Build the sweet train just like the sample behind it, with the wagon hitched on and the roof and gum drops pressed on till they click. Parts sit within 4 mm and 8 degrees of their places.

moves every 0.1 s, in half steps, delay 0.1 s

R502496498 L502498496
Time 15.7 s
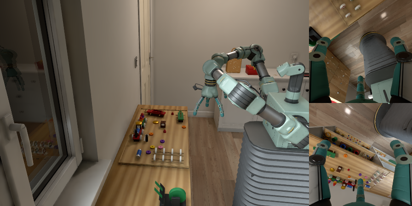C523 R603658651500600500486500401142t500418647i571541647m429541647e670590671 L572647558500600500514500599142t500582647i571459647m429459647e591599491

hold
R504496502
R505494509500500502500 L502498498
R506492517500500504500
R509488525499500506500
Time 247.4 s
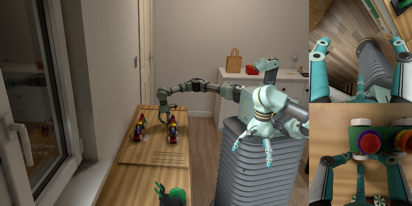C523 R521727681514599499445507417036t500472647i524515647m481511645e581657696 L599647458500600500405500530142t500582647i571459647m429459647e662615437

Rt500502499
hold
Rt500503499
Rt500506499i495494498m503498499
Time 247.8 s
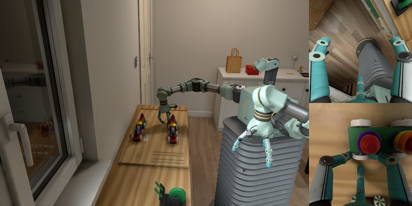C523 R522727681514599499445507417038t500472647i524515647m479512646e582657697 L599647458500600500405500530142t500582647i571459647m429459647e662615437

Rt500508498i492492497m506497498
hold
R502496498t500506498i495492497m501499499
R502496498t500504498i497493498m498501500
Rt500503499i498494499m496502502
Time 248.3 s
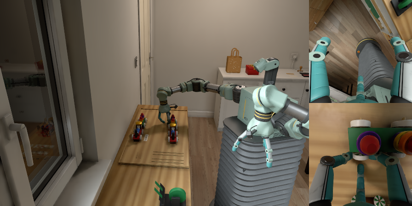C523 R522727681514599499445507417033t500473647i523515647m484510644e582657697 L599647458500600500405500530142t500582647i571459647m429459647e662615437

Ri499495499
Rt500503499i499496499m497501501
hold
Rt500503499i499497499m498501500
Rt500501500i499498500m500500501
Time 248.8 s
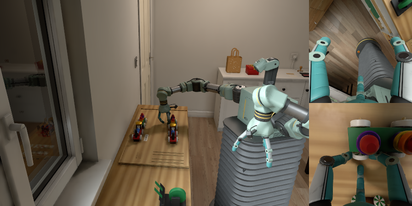C523 R522727681514599499445507417037t500472647i524515647m480512645e582657697 L599647458500600500405500530142t500582647i571459647m429459647e662615437

Rt500501500i500499500m501500500
Rt500499500i501501500m500501500
Rt500497500i503501500m498501500
Rt500496500i504502500m496502500
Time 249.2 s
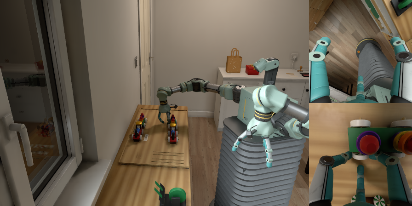C523 R522727681514599499445507417039t500471647i524516647m480512646e582657697 L599647458500600500405500530142t500582647i571459647m429459647e662615437

hold
Ri504501500
Ri504501500
R500496498t500496500i508502500m494503501
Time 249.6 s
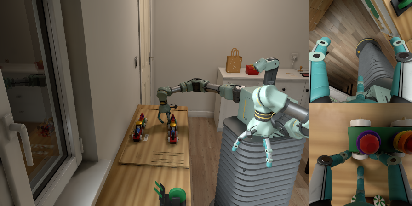C523 R522727681514599499445507417045t500467647i526518647m476514646e582657697 L599647458500600500405500530142t500582647i571459647m429459647e662615437

R498498500i508502500m494504501
R494498499500498498500i508501500m494503501
R488500501500498496500t500500499m497502500
R482500500499498490500t500511499i493495500m509495500
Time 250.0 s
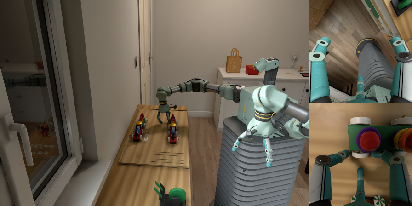C523 R520727681516599499446507416057t500464647i534519647m470517647e580657695 L600647458500600500405500530142t500582647i571459647m429459647e662615437

R480500501500500482500t500513500i490495500m511494500
R484498500498500482500t500512500i489495500m511494500
R492496499499500488500t500505500i489494500m505497500
Ri498499499m502499499
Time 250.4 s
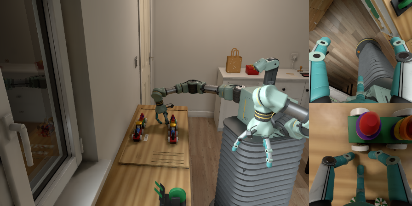C523 R517727681525597498447512416034t500477647i524514647m480512647e573657688 L599647458500600500405500530142t500582647i571459647m429459647e662615437

Rt500505498i495497497m506496497
Rt500503500i497498500m502499500
Rt500502499i496498499m503498499
Rt500505498i492496497m507496497
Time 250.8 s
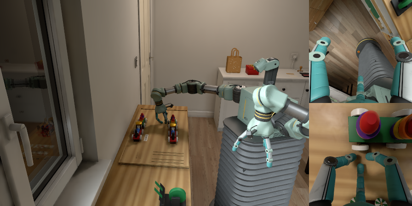C523 R517727681525597498447512416024t500480646i519511646m484509646e572657687 L600647458500600500405500530142t500582647i571459647m429459647e662615437

R508498501t500499501i501501501m499501501
R518496502502502500500t500502500i498499500m502499500
R524496503t500497501i503501502m495503502
R524496501t500499501i501500501
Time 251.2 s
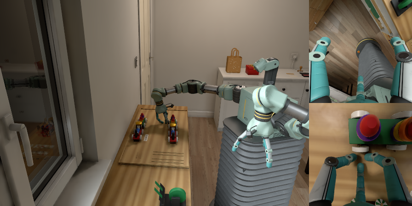C523 R519727681525597499446513417020t500482646i516510645m486508645e573657688 L599647458500600500405500530142t500582647i571459647m429459647e662615437

R516498500500502500500
hold
hold
hold
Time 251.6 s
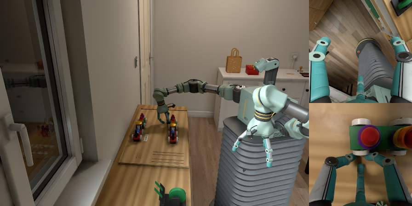C523 R521727681525597499446513417024t500480647i518510646m483510646e575657691 L600647458500600500405500530142t500582647i571459647m429459647e662615437

R502494498
R496478500
R490458501
R490430497
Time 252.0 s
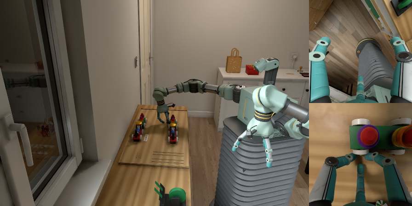C523 R521725681526597498446513417024t500480647i518510646m482510646e575656691 L599647458500600500405500530142t500582647i571459647m429459647e662615437

R496408485500500502500t500496499i503502500m497502500
R505398456501498508500t500487499i511506500m489506500
R511402427500498514500t500479500i517510500m483510500
R514410401501498520500t500475500i522513500m478513500
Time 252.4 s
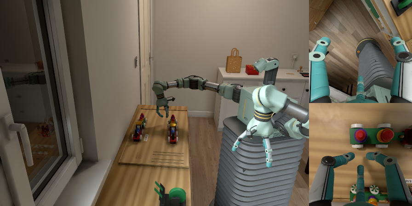C523 R519710677523597499446512417038t500472646i523513646m477514646e575650691 L599647458500600500405500530142t500582647i571459647m429459647e662615437

R516416391501498522500t500481500i518510500m483510500
R514418385501498524500m489506500
R514424387499498524500i505503500
R514450407500500518500t500499500
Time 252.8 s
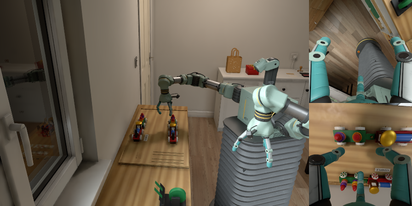C523 R521695658508600500446505416083t500450646i543524647m458525647e577645693 L600647458500600500405500530142t500582647i571459647m429459647e662615437

R510478433499500512500
R506498467499500506500
R504500486
hold
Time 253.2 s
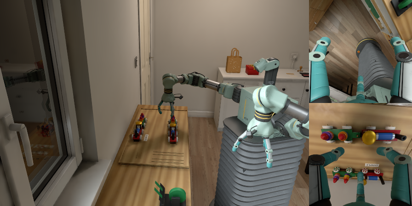C523 R522691646501600500445501416085t500450646i544525647m457525647e575644691 L599647458500600500405500530142t500582647i571459647m429459647e661615437

R502498500
hold
hold
hold
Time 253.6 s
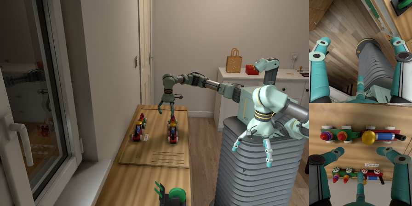C523 R522691646501600500445500416085t500450646i544525647m457525647e575644691 L600647458500600500405500530142t500582647i571459647m429459647e662615437

hold
hold
hold
hold
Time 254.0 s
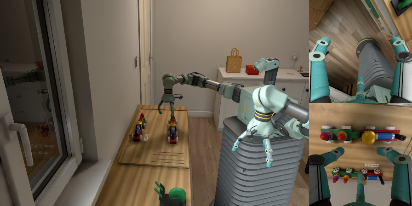C523 R522691646501600500446500416085t500450646i544525647m457525647e575644691 L599647458500600500405500530142t500582647i571459647m429459647e662615437

done
